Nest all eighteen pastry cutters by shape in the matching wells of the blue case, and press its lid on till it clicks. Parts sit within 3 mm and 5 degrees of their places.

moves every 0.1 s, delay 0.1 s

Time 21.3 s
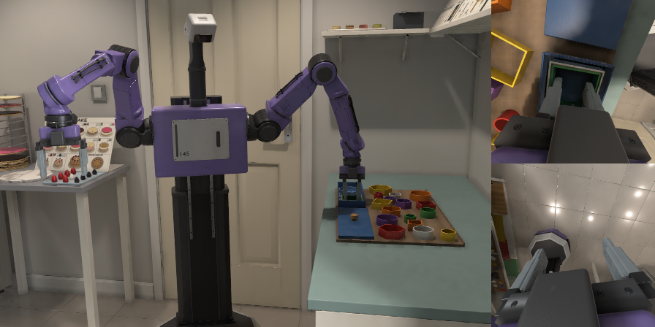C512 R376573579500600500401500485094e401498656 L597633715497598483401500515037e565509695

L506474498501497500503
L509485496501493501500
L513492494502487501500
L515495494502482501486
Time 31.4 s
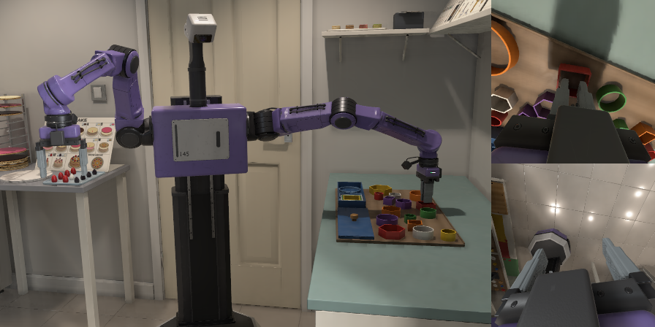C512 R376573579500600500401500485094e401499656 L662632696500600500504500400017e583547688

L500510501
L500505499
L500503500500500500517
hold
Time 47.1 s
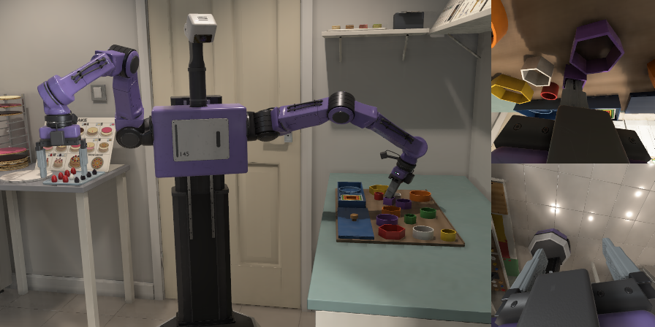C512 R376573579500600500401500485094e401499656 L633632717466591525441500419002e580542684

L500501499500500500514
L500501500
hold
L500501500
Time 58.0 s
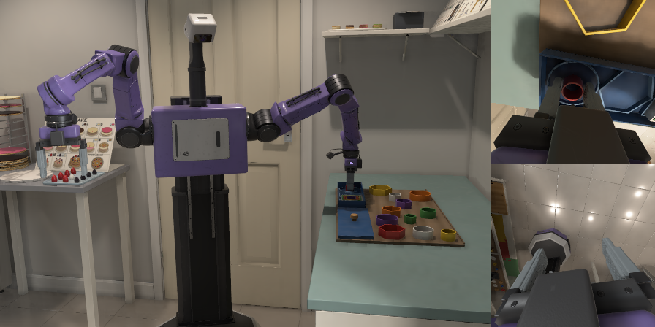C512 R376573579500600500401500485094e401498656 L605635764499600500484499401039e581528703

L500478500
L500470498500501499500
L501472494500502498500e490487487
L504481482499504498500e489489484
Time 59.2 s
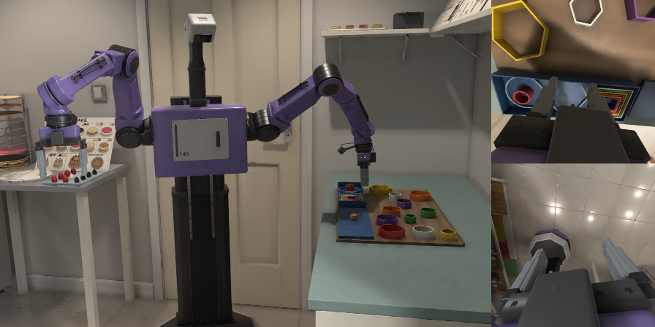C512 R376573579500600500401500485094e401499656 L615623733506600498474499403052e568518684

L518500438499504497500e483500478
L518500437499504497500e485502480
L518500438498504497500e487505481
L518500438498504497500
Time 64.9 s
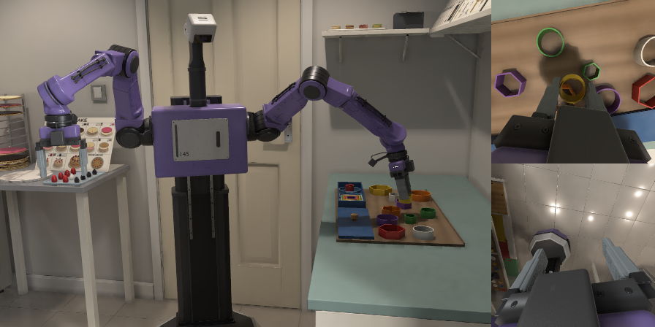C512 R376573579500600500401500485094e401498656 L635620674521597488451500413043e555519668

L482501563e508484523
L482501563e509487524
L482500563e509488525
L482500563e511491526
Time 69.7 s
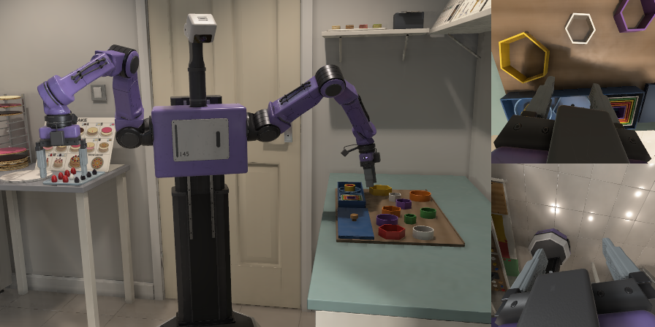C512 R376573579500600500401500485094e401499656 L623624734514599494463499407061e571519687

L529500445501494504500e496514477
L529499445501495503500e497516479
L529500445501495503500e499516483
L529499446501495503500e501518486
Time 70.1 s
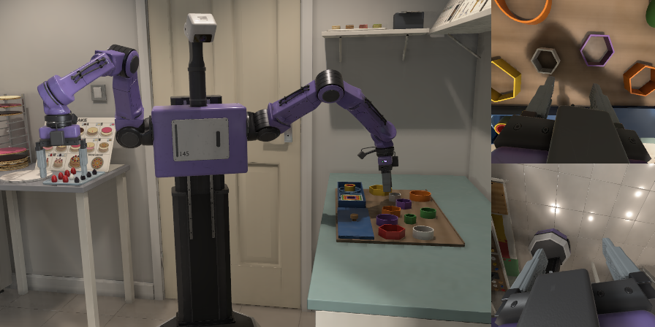C512 R376573579500600500401500485094e401498656 L634624715509599496470499405061e569524679

L529500446501494503500e504520489
L529500446501494504500e507522493
L529500446501494504500e510524497
L528500448501494503500e513526500
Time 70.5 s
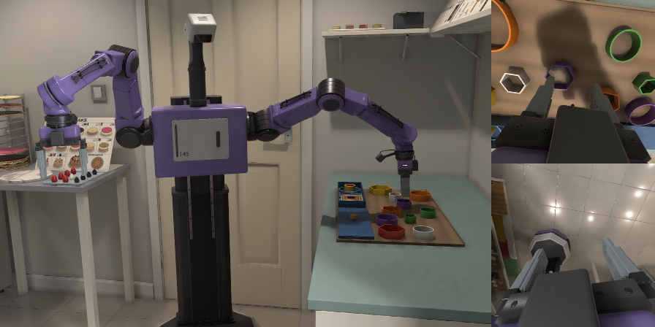C512 R376573579500600500401500485094e401498656 L643624698506600498475499403061e570531675

L526500452501495503500e513528503
L521502461500496502500
L515504472500497501500
L508505485
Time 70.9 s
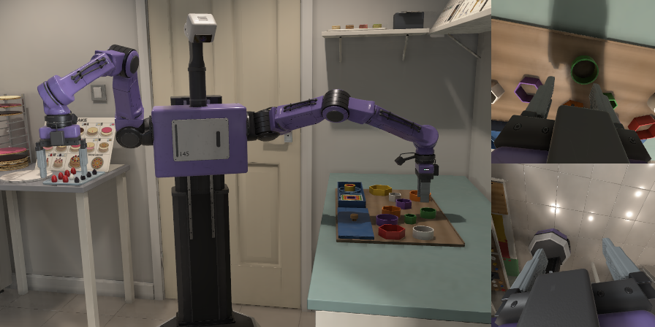C512 R376573579500600500401500485094e401498656 L654624679501600500482500402061e575541675

L504502493500499500500
hold
hold
hold
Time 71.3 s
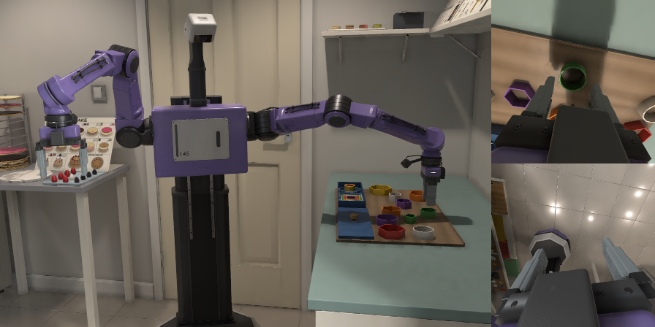C512 R376573579500600500401500485094e401498656 L656626675500600500484500401061e577544676

L500510500
L500519500499500500500
L500525501
L500522500
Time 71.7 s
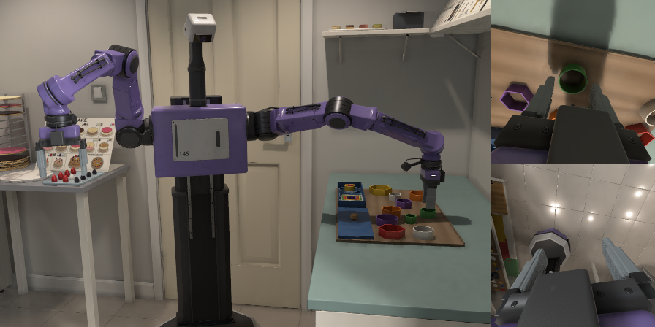C512 R376573579500600500401500485094e401498656 L656630675500600500484500401061e577546677

L500516501
L500510500
L500505500
L500503500500500500484
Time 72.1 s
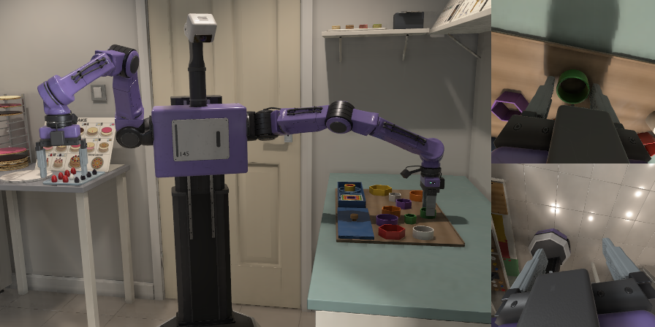C512 R376573579500600500401500485094e401498656 L656635675500600500484500401061e578549677

hold
L500502500
hold
L500502500500500500492
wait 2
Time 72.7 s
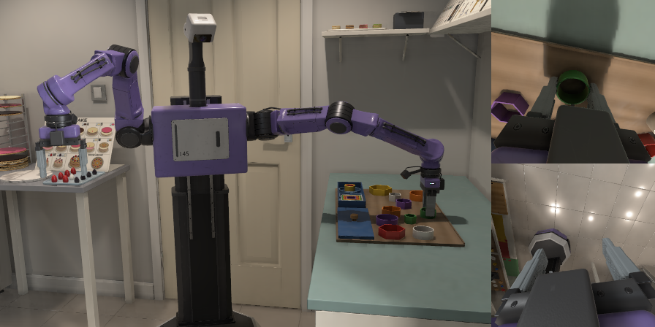C512 R376573579500600500401500485094e401498656 L656636675500600500484500401052e579550678

L500488500500500500490
L499474501
L498461504
L494461510e490473496
L487470523e488473495
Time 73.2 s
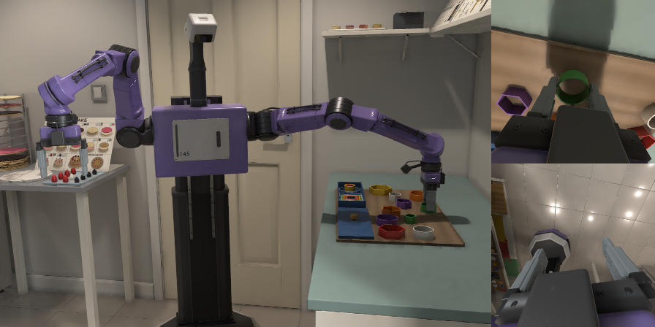C512 R376573579500600500401500485094e401498656 L656629675500600499484499401052e577545677

L481483535e485473494
L475493547
L472498553
L470499556
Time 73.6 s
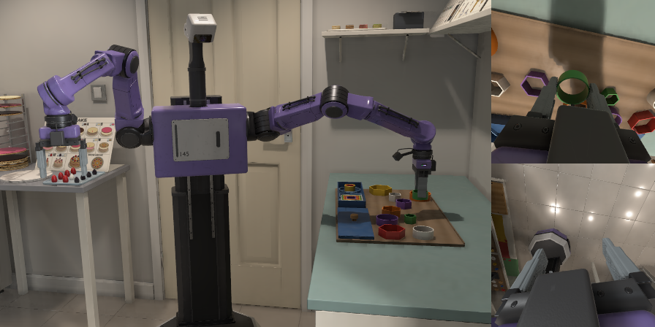C512 R376573579500600500401500485094e401498656 L650621685501600499484499401052e573535675

L470500556e493482504
L470500556e495485505
L470500556e497487507
L470500556e500488510
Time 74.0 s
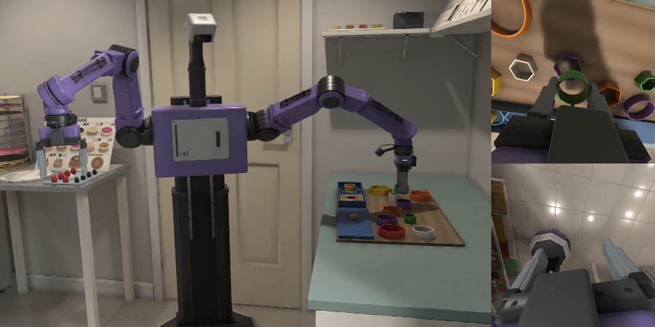C512 R376573579500600500401500485094e401498656 L639620705501600499484499401052e570527677

L470500556e501490512
L470500556e504493513
L470501555
L470500555
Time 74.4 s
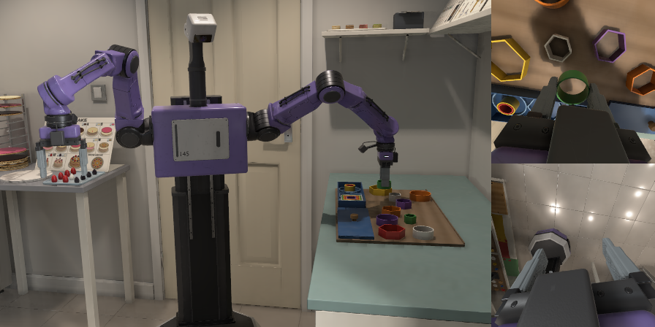C512 R376573579500600500401500485094e401499656 L628621724500600499484499401052e570523681

L471500555
L470500556e510499521
L470501555e511502521
L471503553e513505522
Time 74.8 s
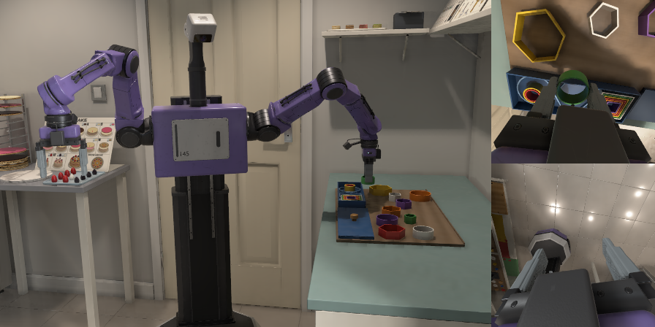C512 R376573579500600500401500485094e401498656 L617621743500600499484499401052e572521688

L474507549e514506524
L479511539e513508521
L485513527e511509517
L492510514
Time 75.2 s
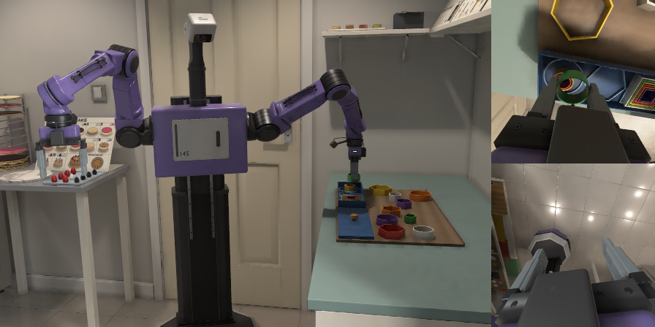C512 R376573579500600500401500485094e401498656 L607623760500600499484499401052e577523696

hold
hold
hold
hold
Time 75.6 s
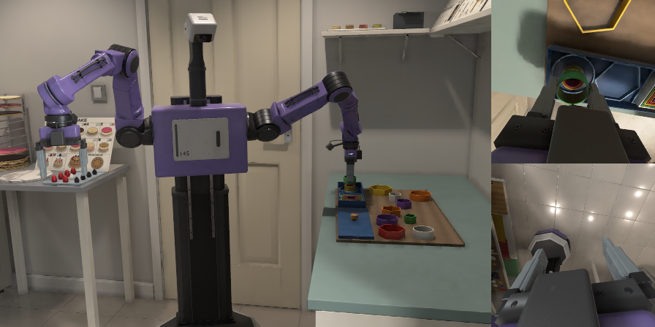C512 R376573579500600500401500485094e401498656 L605625764500600500484500401052e578525699

L501504500
L501508500
L501513500
L500516500
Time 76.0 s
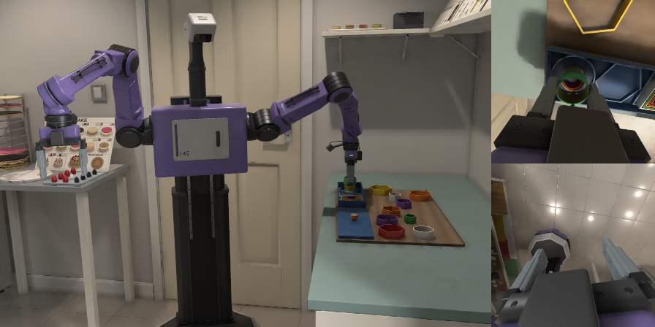C512 R376573579500600500401500485094e401498656 L605627764500600500484500401052e579525699

L500518500
L500517500
L500513500
L500509500
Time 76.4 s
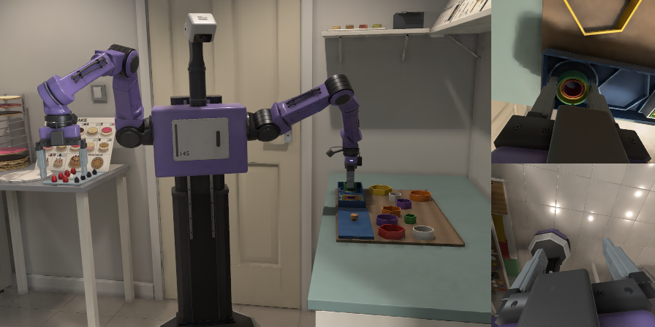C512 R376573579500600500401500485094e401498656 L606633764500600499484499401052e580528701

hold
L500502500
hold
hold
L500501500499500500510
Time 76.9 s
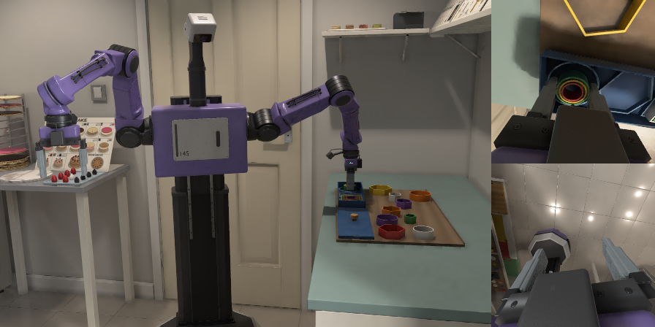C512 R376573579500600500401500485094e401498656 L606635764500600500484500401052e581529702

L500501500499500500506
hold
hold
L499491500
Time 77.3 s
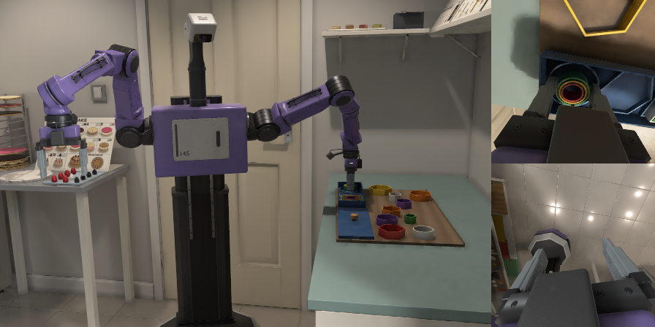C512 R376573579500600500401500485094e401498656 L606635764500600499484499401058e581529702

L499477500
L500470498
L501475494
L503485482
